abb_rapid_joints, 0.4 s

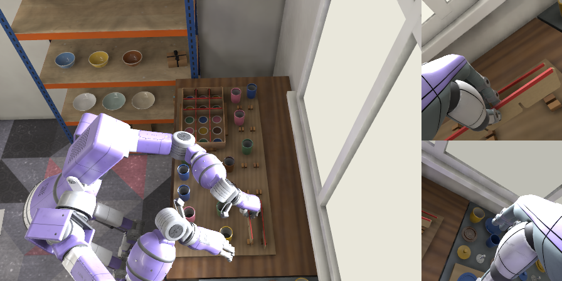R joints 131 43 -62 98 -107 101 -131, 555 -174 357, 0 0 -100, 100 0 0, 96, tips 15 -12 123, 21 106 124, 4 106 125, -13 107 122. L joints 100 18 -63 77 34 -86 59, 666 59 106, 0 0 -100, -99 -17 0, 0, tips 15 -40 124, 24 -54 125, 6 -53 125, -10 -40 61. Torso joints 384. Base. Camera 632 -547 1506, -10 55 -83, 99 15 -2
T_ROB_R: MoveAbsJ [131.1,42.6,-62.3,97.7,-107.4,101.5,-131.1], vmax, fine, tool0;
T_ROB_R: g_MoveTo 96.0;
T_ROB_R: Set_thumb [14.9,-12.0,123.1];
T_ROB_R: Set_index [21.1,105.6,124.2];
T_ROB_R: Set_middle [3.9,106.3,125.3];
T_ROB_R: Set_ring [-12.6,106.7,121.6];
T_ROB_L: MoveAbsJ [100.3,17.7,-63.0,77.4,34.4,-86.0,58.9], vmax, fine, tool0;
T_ROB_L: g_MoveTo 0.0;
T_ROB_L: Set_thumb [15.1,-40.5,123.6];
T_ROB_L: Set_index [23.6,-53.7,125.5];
T_ROB_L: Set_middle [5.6,-52.9,125.4];
T_ROB_L: Set_ring [-9.8,-40.4,61.1];
Set_torso [384.3];
Set_base [0.0,0.0,0.0];

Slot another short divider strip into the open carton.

T_ROB_R: MoveAbsJ [131.1,42.6,-62.4,97.8,-107.5,101.5,-131.1], vmax, fine, tool0;
T_ROB_L: MoveAbsJ [101.7,26.1,-60.9,90.2,35.3,-99.6,69.4], vmax, fine, tool0;
T_ROB_L: Set_thumb [17.1,-57.0,116.7];
T_ROB_L: Set_index [21.7,-44.3,122.1];
T_ROB_L: Set_middle [5.0,-43.1,120.5];
T_ROB_L: Set_ring [-9.8,-40.9,57.8];
Set_base [-0.1,0.3,0.0];
